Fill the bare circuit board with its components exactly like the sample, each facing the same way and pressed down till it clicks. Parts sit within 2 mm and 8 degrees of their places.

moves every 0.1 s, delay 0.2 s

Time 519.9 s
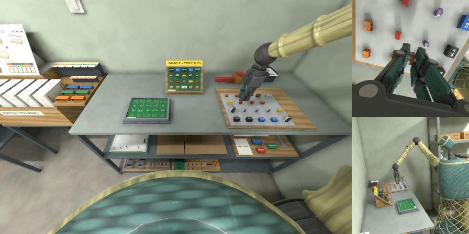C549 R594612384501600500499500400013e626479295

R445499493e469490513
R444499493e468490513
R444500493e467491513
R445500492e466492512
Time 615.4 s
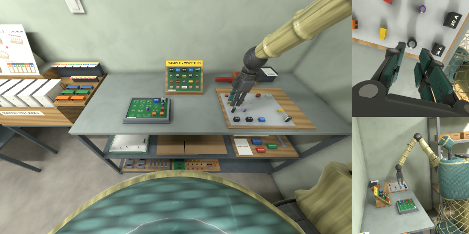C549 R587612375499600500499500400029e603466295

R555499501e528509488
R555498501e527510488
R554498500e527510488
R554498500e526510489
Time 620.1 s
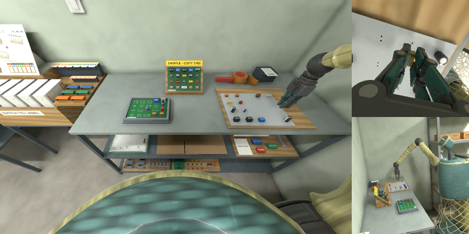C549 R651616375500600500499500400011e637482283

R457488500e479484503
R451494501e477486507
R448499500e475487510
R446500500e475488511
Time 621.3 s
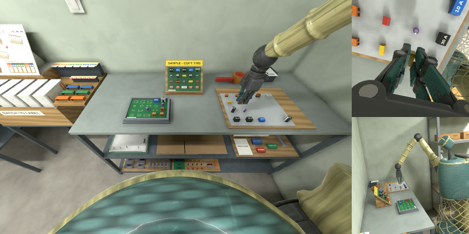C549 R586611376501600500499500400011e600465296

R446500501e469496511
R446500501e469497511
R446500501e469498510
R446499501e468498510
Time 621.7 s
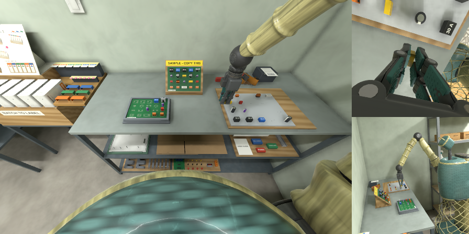C549 R562611376501600500499500400011e585463301

R446499501e468499509
R446500501e467500509
R445500501e467501508
R445499501e467502507
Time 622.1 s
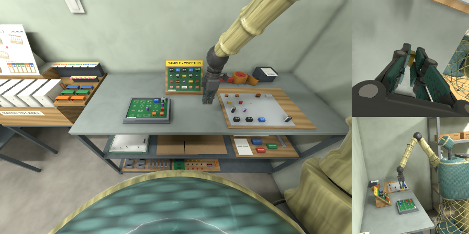C549 R538611376501600500499500400011e569462305

R446499500e467503507
R446499500e467503506
R446500501e467505506
R445499502e467506506
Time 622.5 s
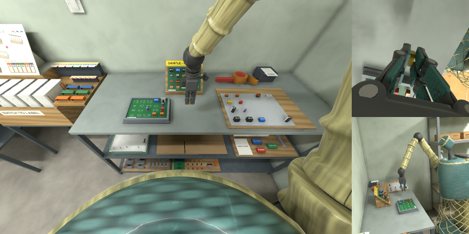C549 R514611376501600500499500400011e553463308

R446499501e468506505
R448500501e469507504
R452500501e471508503
R457500501e474507503
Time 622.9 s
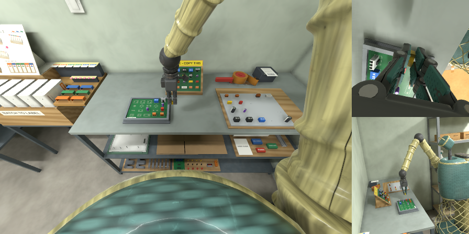C549 R491611377501600500499500400011e537466310

R464501500e479507503
R472503500
R480504501
R486504501
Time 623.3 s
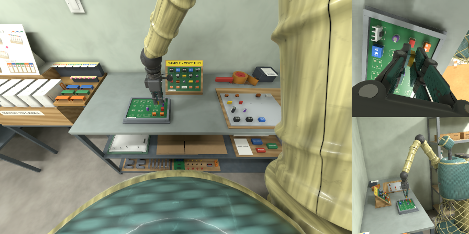C549 R475611377501600500499500400011e527469311

R492505500
R497505500
R499504500
hold
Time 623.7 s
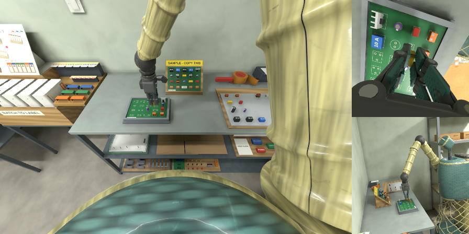C549 R471613377500600500499500400011e523471312

R500500500500499500500
hold
R501500500
hold
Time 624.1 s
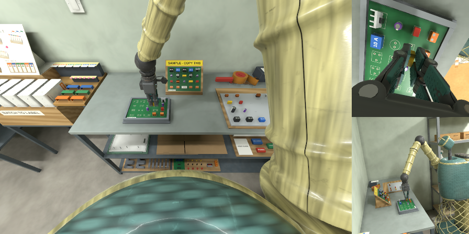C549 R471614377500600500500500400011e523471313

hold
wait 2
R500505500
R500511499
R499514500
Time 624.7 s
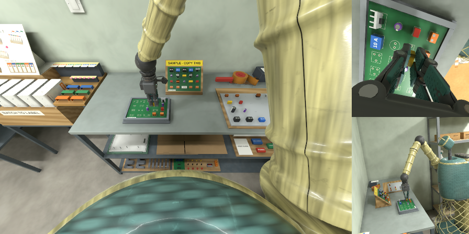C549 R471615377500600500500500400011e523472313

R500512500
R500510499
R500508499501501500500
R500507500
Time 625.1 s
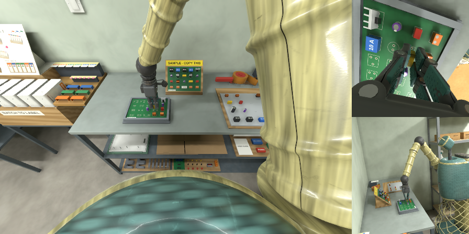C549 R471620377500600500500500400011e520474316

R500505500500500500500e501503505
R500503500
hold
hold
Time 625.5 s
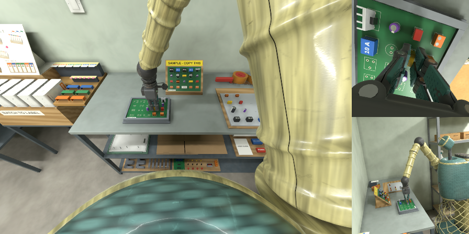C549 R471624377500600500499500400011e520475317

hold
hold
hold
R501499500
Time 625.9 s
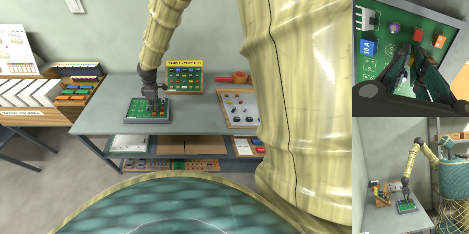C549 R471624377500600500499500400011e520475317

hold
hold
hold
R500503500
R500507500
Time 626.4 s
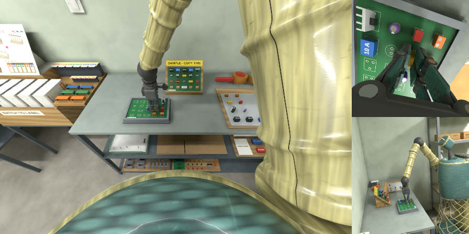C549 R471624377500600500499500400011e520475317

R500510500
R500512500
R500512500
R500511500
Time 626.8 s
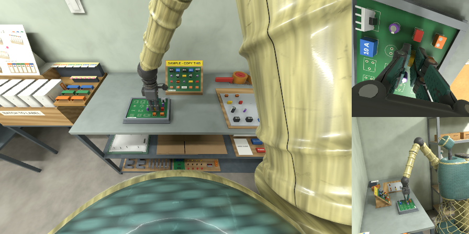C549 R471624378500600500499500400011e519476318

R500506500
R500501500
R500498500
R500495500
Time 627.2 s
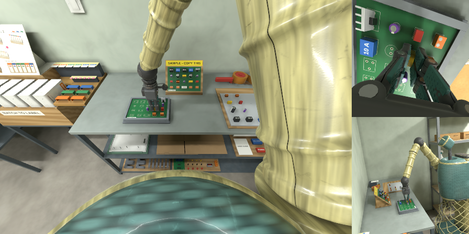C549 R471624377500600500499500400011e520475317

hold
hold
hold
R500501500
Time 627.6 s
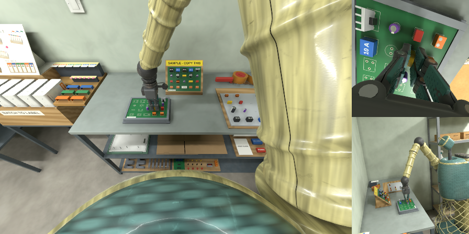C549 R471623377500600500499500400011e520475316

R500503500500500500510
R500502500500500500506
hold
hold
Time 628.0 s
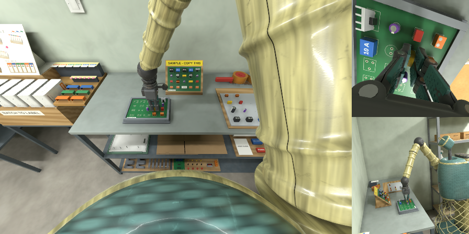C549 R471624377500600500499500400018e519476317

hold
R499497500
R499493500
R500488499e507494496
R501484499
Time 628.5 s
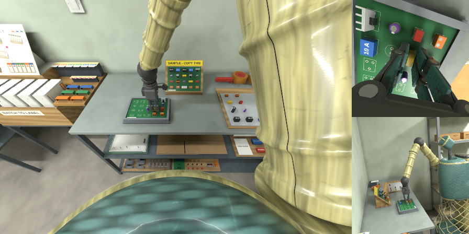C549 R471623377500600500499500400018e519475316

R504482500
R508483499500500500521
R516484498
R525486498
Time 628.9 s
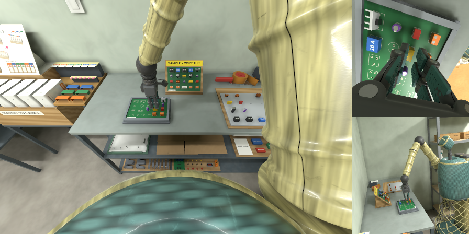C549 R472616377500600500499500400018e524471313

R534491497e526490495
R540496496e530491496
R546498496e531491496
R551499495e533491495
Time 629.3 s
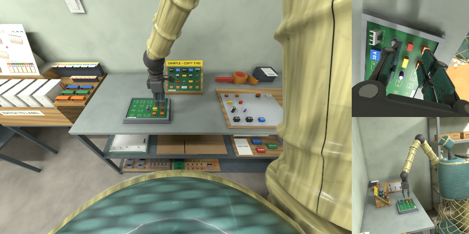C549 R484612376500600500499500400039e535466310

R552499494e534492494
R552499494e533493493
R553499495e533494492
R552499495e533494491
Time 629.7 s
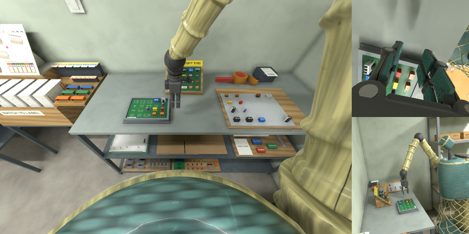C549 R507612373499600500499500400039e550463308

R552499495e532495491
R552499495e532496490
R552498495e532497489
R552498495e532498489
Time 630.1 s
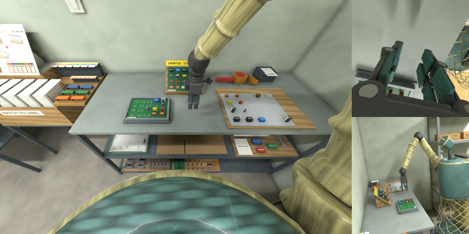C549 R530612371499600500499500400039e566461304

R552499495e532498488
R552499495e531499488
R552499495e531500487
R552498495e531501486
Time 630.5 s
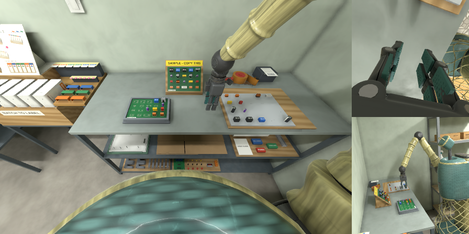C549 R550612369499600500499500400039e578460300

R553498495e530502485
R553499495e530503485
R552499495e529504485
R552498495e528504484
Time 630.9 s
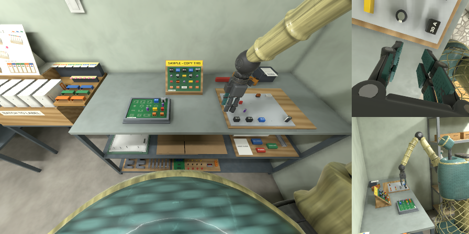C549 R576612366499600500499500400039e597462291

R552498495e528505484
R553498495e528506484
R553498495e526507483
R553498495e525508484
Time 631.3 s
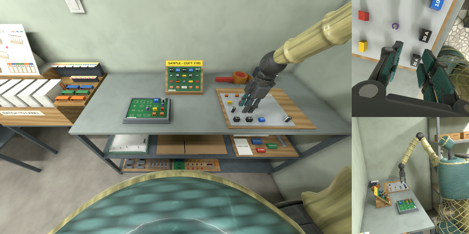C549 R599612363499600500499500400039e612465284

R552498495e525508484
R552498495
R552498496e506502494
R550498496e492497504
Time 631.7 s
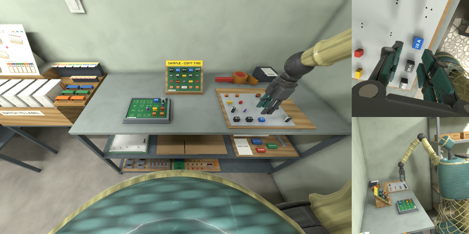C549 R622612361499600500499500400039e624469276

R545498496e488496508
R541498496e490497510
R536500497e493499511
R528502498e495501511
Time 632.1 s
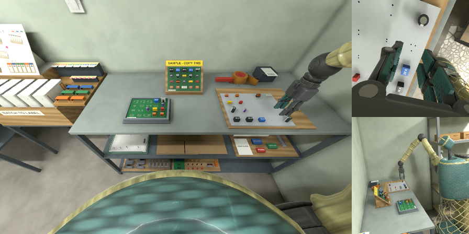C549 R643612359499600500499500400039e622468278

R519504498e496502511
R512505499e497502510
R506506500
R503506500
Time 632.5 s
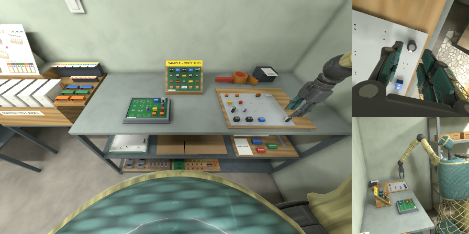C549 R654614358499600500499500400039e621469282

R501504500
R499502500
hold
hold
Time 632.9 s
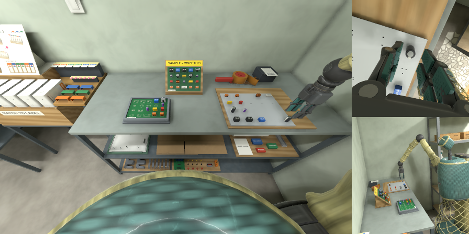C549 R655616358500600500499500400039e621470283

hold
hold
hold
R499499499
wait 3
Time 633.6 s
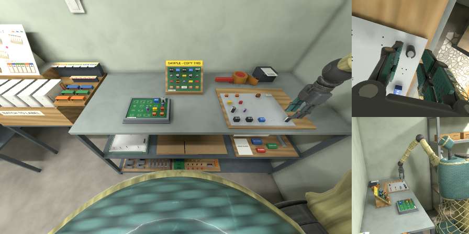C549 R655617358500600500499500400039e621470283

R499505499500500500494
R500511498
R500515499
R500515500
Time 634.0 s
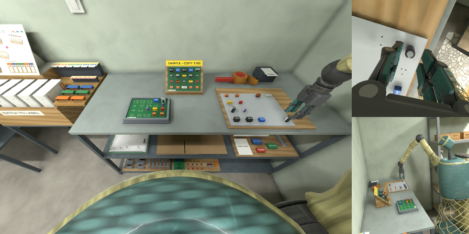C549 R655618357500600500499500400034e622470284

R500511500
R500506500
hold
hold
